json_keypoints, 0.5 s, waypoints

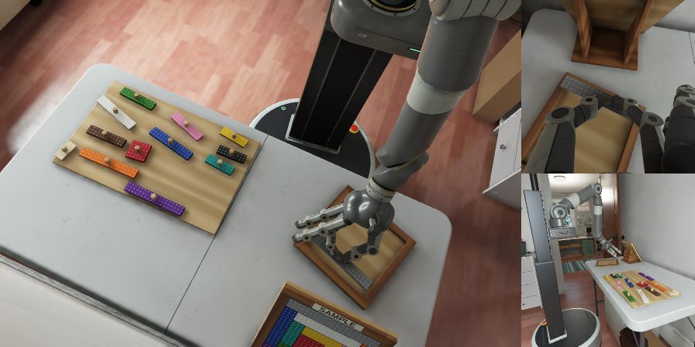R 580 75 103, 59 -11 -80, -11 -99 6, 9, tips 0 -17 176, 30 117 164, 0 15 178, -30 117 164. Camera 880 -147 1015, -43 -2 -90, -26 96 10
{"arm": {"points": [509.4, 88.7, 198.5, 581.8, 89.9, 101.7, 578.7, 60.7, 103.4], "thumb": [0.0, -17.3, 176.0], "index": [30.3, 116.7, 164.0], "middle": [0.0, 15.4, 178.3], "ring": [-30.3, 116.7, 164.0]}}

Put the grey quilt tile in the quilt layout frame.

{"arm": {"points": [513.4, 99.7, 176.3, 585.5, 97.7, 79.9, 583.6, 77.8, 81.0], "thumb": [0.0, -13.9, 175.3], "index": [30.3, 116.9, 164.0], "middle": [0.0, 9.8, 176.4], "ring": [-30.3, 116.9, 164.0]}}
